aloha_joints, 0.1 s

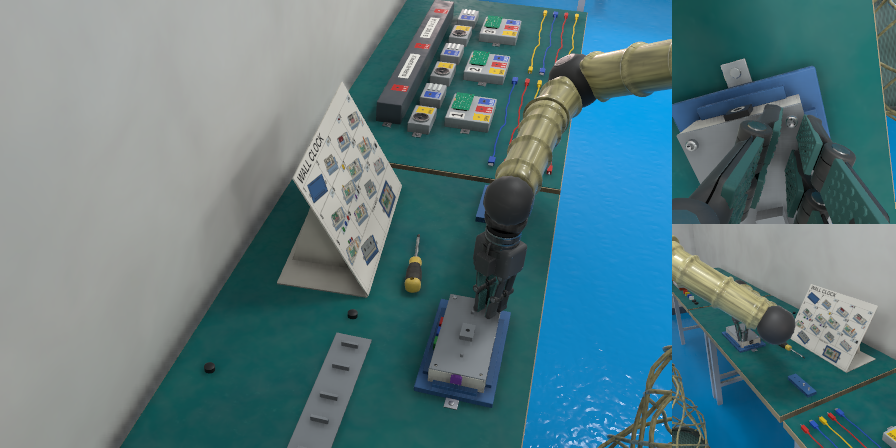R joints 50 43 97 127 -127 -89 26, 488 -78 64, 2 2 -100, -82 57 -1, 16. Torso joints 822. Base. Camera 480 1161 1105, 20 -79 -58, -97 -25 0
[0.873, 0.757, 1.693, 2.211, -2.209, -1.555, 0.453, 0.14, 0.822, 0.000, 0.000, 0.000]

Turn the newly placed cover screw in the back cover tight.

[0.941, 0.754, 1.611, 2.215, -2.179, -1.515, 0.024, 0.14, 0.824, 0.000, 0.000, 0.000]
